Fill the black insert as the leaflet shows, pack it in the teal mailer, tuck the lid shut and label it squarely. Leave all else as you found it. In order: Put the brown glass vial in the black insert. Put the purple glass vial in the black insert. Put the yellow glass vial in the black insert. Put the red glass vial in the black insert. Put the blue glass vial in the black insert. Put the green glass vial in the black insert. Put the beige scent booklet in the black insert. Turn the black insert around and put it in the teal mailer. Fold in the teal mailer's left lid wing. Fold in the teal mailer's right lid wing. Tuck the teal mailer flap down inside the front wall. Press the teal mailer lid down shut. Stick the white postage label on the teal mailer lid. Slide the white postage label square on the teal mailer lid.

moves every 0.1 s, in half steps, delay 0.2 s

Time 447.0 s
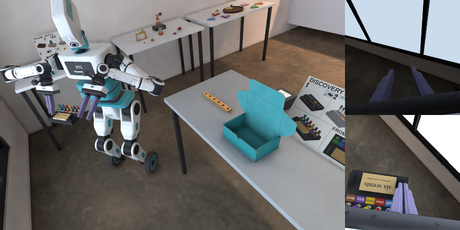C538 R297678500490593464404500527002e231626538 L370657457467556424408500540049e455660521

B533501530
B527500524
R500498502 B519500518
R498498504 L498498500 B512500511
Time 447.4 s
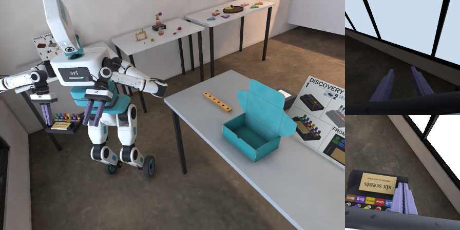C538 R303678479494593463401500517002e234626512 L381657445475556421405500530049e459660517

L498498502
R500498502
hold
hold
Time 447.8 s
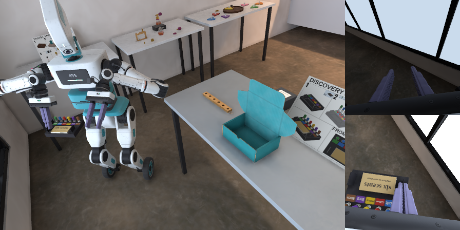C538 R305678474495593463401500514002e235626508 L384657442477556420404500528049e459661516

hold
hold
B503500502
B507500505
